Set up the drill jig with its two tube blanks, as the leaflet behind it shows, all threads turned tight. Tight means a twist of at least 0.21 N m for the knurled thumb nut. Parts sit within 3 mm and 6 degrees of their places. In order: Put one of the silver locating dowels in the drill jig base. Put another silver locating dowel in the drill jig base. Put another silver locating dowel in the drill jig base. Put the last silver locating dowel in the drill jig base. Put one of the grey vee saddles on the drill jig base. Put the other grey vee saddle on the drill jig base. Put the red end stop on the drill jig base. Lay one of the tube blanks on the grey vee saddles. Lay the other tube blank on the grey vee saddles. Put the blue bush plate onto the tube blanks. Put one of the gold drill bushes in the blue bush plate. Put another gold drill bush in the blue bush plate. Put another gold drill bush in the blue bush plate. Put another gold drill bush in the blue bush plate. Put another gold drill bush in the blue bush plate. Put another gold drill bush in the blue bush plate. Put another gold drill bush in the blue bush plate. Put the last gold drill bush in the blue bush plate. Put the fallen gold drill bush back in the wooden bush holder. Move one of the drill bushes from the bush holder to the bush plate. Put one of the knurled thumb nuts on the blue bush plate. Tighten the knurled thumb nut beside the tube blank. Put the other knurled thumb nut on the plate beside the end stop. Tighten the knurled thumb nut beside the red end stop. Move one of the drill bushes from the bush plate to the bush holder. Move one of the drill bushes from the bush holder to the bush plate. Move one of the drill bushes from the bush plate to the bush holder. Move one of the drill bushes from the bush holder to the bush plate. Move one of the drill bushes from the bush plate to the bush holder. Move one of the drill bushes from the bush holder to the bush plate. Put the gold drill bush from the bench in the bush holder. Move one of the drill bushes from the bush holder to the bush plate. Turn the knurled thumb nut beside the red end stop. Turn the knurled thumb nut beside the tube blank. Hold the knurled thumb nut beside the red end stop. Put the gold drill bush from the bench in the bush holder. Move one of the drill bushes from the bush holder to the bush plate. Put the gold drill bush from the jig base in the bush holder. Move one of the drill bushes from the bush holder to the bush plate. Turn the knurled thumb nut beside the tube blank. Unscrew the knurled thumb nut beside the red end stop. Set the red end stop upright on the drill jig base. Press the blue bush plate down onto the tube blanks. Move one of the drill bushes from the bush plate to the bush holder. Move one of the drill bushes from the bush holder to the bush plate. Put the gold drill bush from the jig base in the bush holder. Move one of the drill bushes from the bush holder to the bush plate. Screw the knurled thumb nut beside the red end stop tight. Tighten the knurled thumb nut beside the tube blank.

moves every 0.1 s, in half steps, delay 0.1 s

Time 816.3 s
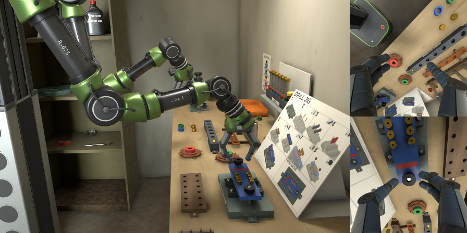C517 R548610492500600499400500509043t500469646i512530647m488530646e448555465 L508584585500600500575500566078t500548646i512453647m488453647e416563564

R497506499
hold
hold
hold
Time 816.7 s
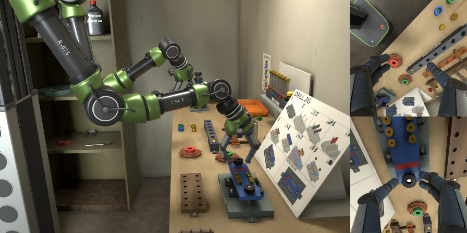C517 R547611492500600500400500508043t500469646i512530647m488530646e448555465 L508583585500600500575500566078t500548646i512453647m488453647e416563564

Rt500505500i500496500m500496500
R499498498i500495500m500495500
Rt500505500i500495500
Rt500505500i500495500m500495500
Rt500505500i500495500m500495500
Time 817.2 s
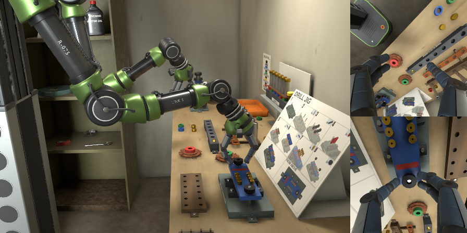C517 R548612492500600500400500508034t500474646i512525647m488526646e448555465 L508584585500600500575500566078t500548646i512453647m488453647e416563564

Rt500505500i500495500m500495500
Rt500505500i500495500m500495500
Rt500501500i500499500m500495500
Rt500503499i500498499m500499500
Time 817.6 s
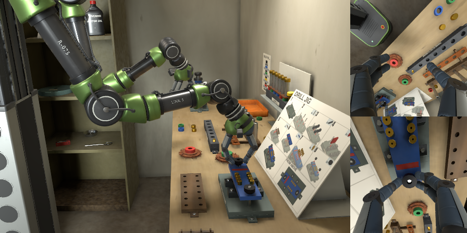C517 R548612492500600500400500508025t500479646i512521647m488521647e448555465 L508583585500600500575500566078t500548646i512453647m488453647e416563564

Rt500508497i500494498m500496498
Rt500513495i500490497m500493497
Rt500510497i500492498m500494498
Rm500493498
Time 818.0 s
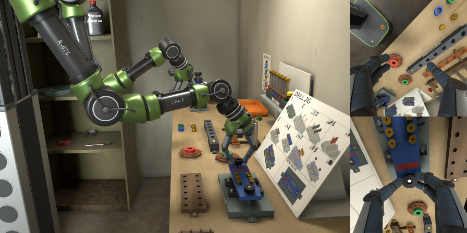C517 R548612492500600500400500508023t500480645i512521647m488520646e448555465 L508584585500600500575500566078t500548646i512453647m488453647e416563564

Ri500491497
Rt500509497
hold
hold
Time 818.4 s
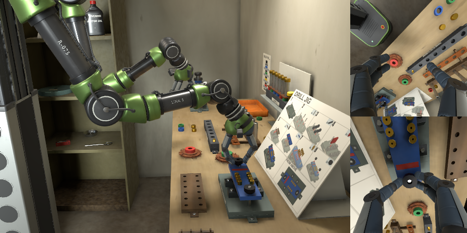C517 R548612492500600500400500508022t500481645i512521647m488520646e448555465 L508583585500600500575500566078t500548646i512453647m488453647e416563564

R497500499t500510496m500492497
R497500499502502499500i500491497
R497500499502518499500i500490497
R497500499502540499500t500511497
R497500499500562500500
R499500498500578500500t500511496m500492498
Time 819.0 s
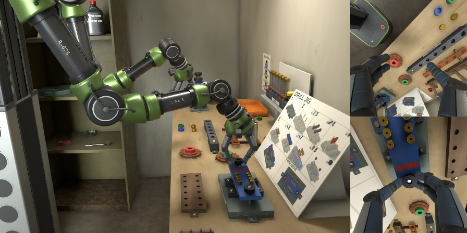C517 R548612492500600500401500515022t500481645i512520646m488519646e448554465 L508583585500600500575500566078t500548646i512453647m488453647e416563564

R499500498499590498500t500512496i500490497
R497500499499598498500m500491498
R497500499499602498500
R497500499500604500500
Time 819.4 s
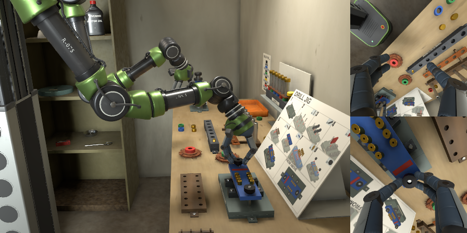C517 R548612491500600501417500556022t500480645i512520646m488519646e452552469 L508583585500600500575500566078t500548646i512453647m488453647e416563564

R497500499500606500500
R497500499500602500500
R497500499498576501500
hold
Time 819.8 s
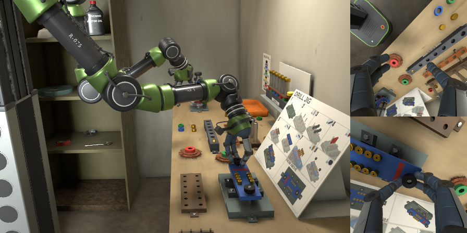C517 R547612491501600501459500591022t500480645i512520646m488519646e460546473 L508583584500600500575500566078t500548646i512453647m488453647e416563564

hold
hold
hold
hold
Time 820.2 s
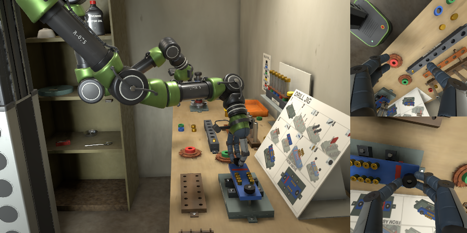C517 R547612491500600500477500597022t500480645i512520646m488519646e464543475 L508583585500600500575500566078t500548646i512453647m488453647e416563564

R497500504t500509497i500492498m500494498
R496500506t500503499i500497499m500498499
R495500509t500499500i500501500m500501500
R496500511t500499500i500503500m500503500
R494500511t500498499i500504500m500504500
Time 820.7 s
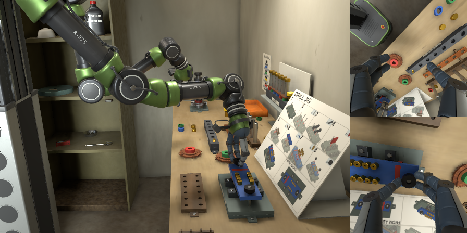C517 R547612492500600500477500597024t500478646i512520646m488519646e464543475 L508583584500600500575500566078t500548646i512453647m488453647e416563564

R495500513t500498499i500505500m500505500
R493502512t500490499i500512500m500512500
R494500511t500481499i500519500m500519500
R494500511t500474498i500521500m500522500
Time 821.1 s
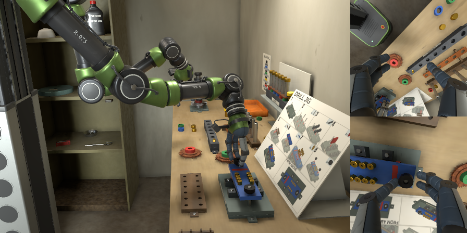C517 R547612493500600500477500597038t500470645i512527646m488525646e464543476 L508583584500600500575500566078t500548646i512453647m488453647e416563564

R496500511t500482500
R495500509t500494501m500509500
R495500509t500502501
R495498509
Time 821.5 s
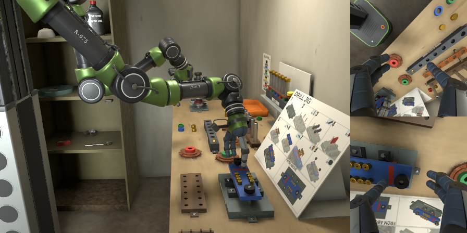C517 R547612495500600500477500597081t500448645i512546646m488546646e464542477 L508584585500600500575500566078t500548646i512453647m488453647e416563564

R494498511
R493498514
R490498516
R480498514
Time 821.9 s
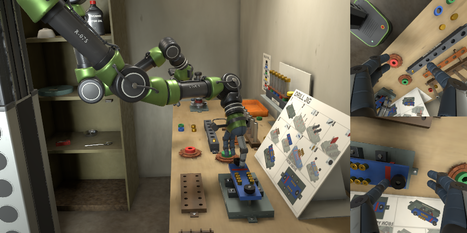C517 R546612497500600500477500597079t500451645i512547646m488547646e464542478 L508583585500600500575500566078t500548646i512453647m488453647e416563564

R466498512
R458500520t500502500
R459500530
R473500541t500505500
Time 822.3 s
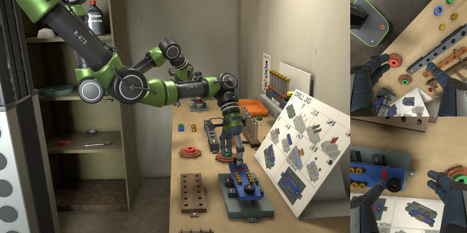C517 R543612499500600500477500597083t500447645i512547646m488547646e462544478 L508584584500600500575500566078t500548646i512453647m488453647e416563564

R490498549t500507501
R510498549t500509501
R529498544t500510501
R547498529
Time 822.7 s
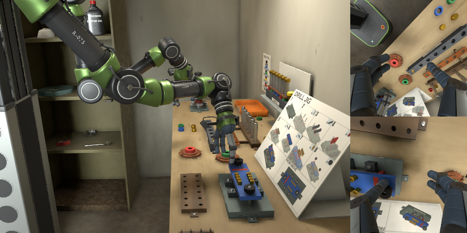C517 R539613505500600500478500598081t500449645i512547646m488547646e461543481 L507583584501600500575500566078t500548646i512453647m488453647e416563564

R553498510
R547500487t500499500
R535498470t500496500
R517496457
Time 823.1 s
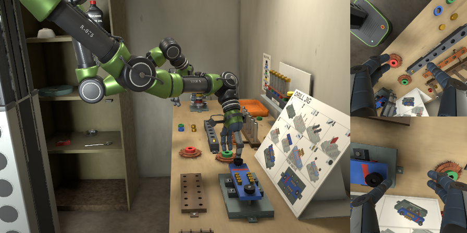C517 R547613509500600500477500597074t500456646i512547646m488547646e469536485 L508584585500600500575500566078t500548646i512453647m488453647e416563564

R501498451t500496499
R483498450t500494499
R468500455t500493499
R452500468t500493500
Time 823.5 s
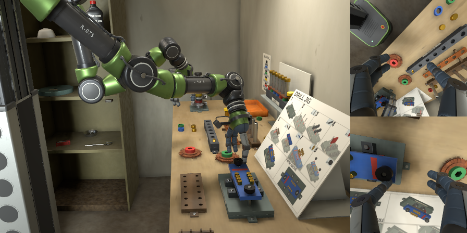C517 R550612503501600500476500597075t500455645i512547646m488547646e469537482 L508584585500600500575500566078t500548646i512453647m488453647e416563564

R440500486t500497500
R444500509
R455500526t500503500
R473500541t500505500
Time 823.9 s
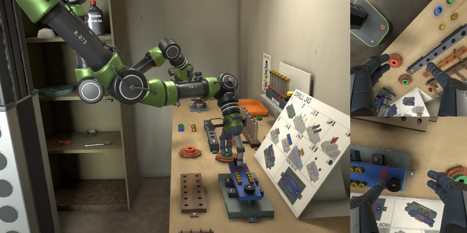C517 R543613499500600500476500597085t500445645i512547646m488547646e462544478 L508583584500600500575500566078t500548646i512453647m488453647e416563564

R492500548t500506501
R511500548t500507501
R529498542t500509501
R547498529t500508501
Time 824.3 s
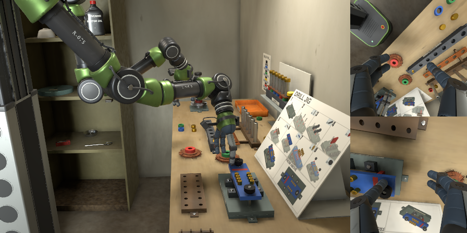C517 R539613505500600499478501598083t500447645i512547646m488547646e461543481 L508583584500600500575500566078t500548646i512453647m488453647e416563564

R557498513
R550500490
R539498470t500498500
R519496456t500496499
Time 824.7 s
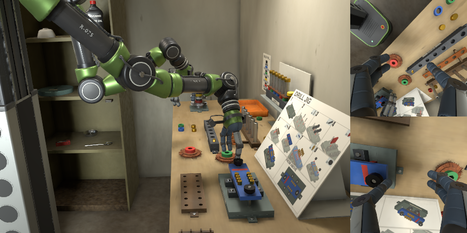C517 R547613509500600499477500597074t500456646i512547646m488547646e469535485 L508584585500600500575500566078t500548646i512453647m488453647e416563564

R500496449
R481498451t500495499
R466500456
R451502470t500494500
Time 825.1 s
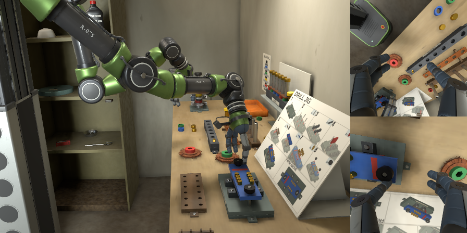C517 R550613503501600500476500597075t500455645i512547646m488547646e469537482 L508584585500600500575500566078t500548646i512453647m488453647e416563564

R443500487
R447500510
R456500528t500503500
R474500543t500505500
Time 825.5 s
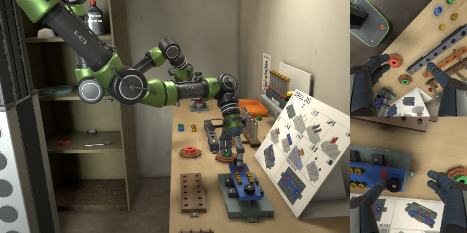C517 R543613499500600500476500597084t500446645i512547646m488547646e462544478 L508583584500600500575500566078t500548646i512453647m488453647e416563564

R492500548
R511498548t500507501
R529498542t500508501
R547496529t500507501
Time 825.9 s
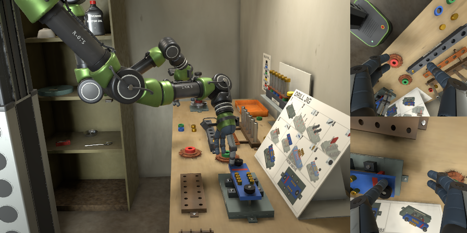C517 R539614505500600499478501598083t500448645i512547646m488547646e461543481 L508583584500600500575500566078t500548646i512453647m488453647e416563564

R557498513t500503500
R550500490
R539498470t500498500
R519496456t500497500
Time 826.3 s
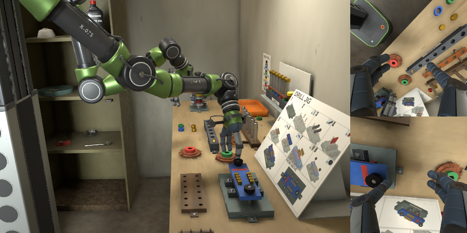C517 R546614509500600499477500597074t500456646i512547646m488547646e469535485 L508584585500600500575500566078t500548646i512453647m488453647e416563564

R500496449t500496500
R483498450t500494500
R470500455t500493499
R468500460t500493499
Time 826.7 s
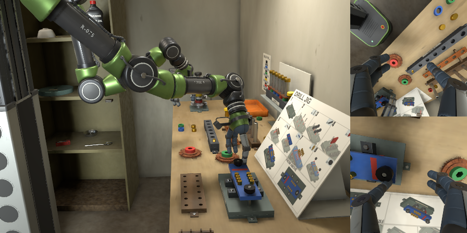C517 R550613503501600500476500597075t500455646i512547646m488547646e469537482 L508584585500600500575500566078t500548646i512453647m488453647e416563564

R475500470
R487498482
Rt500502500
R500498496
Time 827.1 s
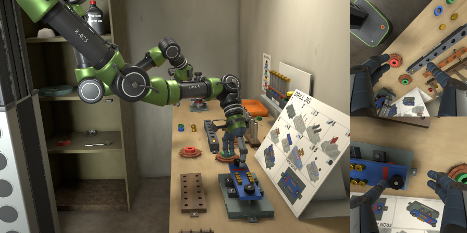C517 R546613498500600500476500597082t500448645i512547646m488547646e464542478 L507583584500600500575500566078t500548646i512453647m488453647e416563564

Rt500502500
hold
hold
hold
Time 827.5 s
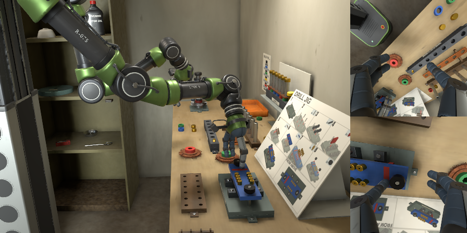C517 R546613497500600500477500597080t500450645i512547646m488547646e465542478 L508584585500600500575500566078t500548646i512453647m488453647e416563564

hold
hold
R496500497
hold
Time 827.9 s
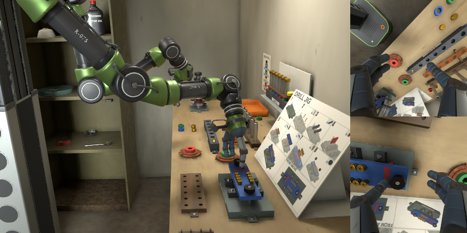C517 R546613497500600500477500597080t500450645i512547646m488547646e465542478 L508583585500600500575500566078t500548646i512453647m488453647e416563564

R496498497
hold
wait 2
R495498504
R492498511
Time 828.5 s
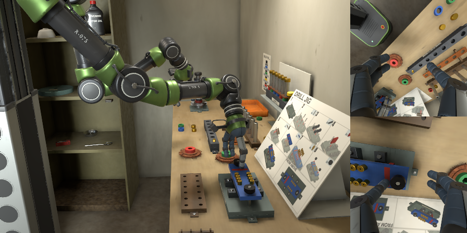C517 R546613497500600500477500597080t500450645i512547646m488547646e464542478 L508583585500600500575500566078t500548646i512453647m488453647e416563564

R480498514
R467498514
R458500520t500501501
R461500530t500503501
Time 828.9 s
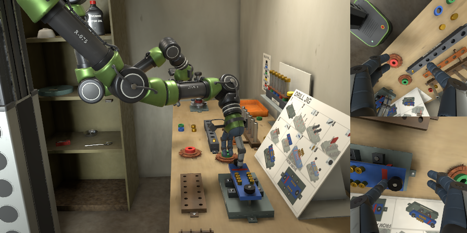C517 R544613499500600500477500597082t500449645i512547646m488547646e463543478 L508584585500600500575500566078t500548646i512453647m488453647e416563564

R473498541t500505501
R489500547t500507501
R510498549t500508501
R529498542
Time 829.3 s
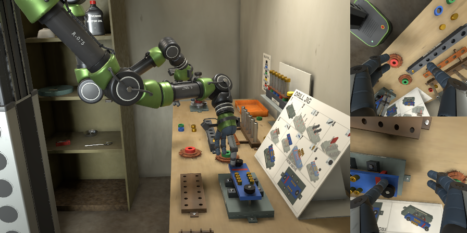C517 R539613503500600500477500597083t500447645i512547646m488547646e460545480 L508583584500600500575500566078t500548646i512453647m488453647e416563564

R546496527t500506500
R553498510
R548498489
R536498470t500497500
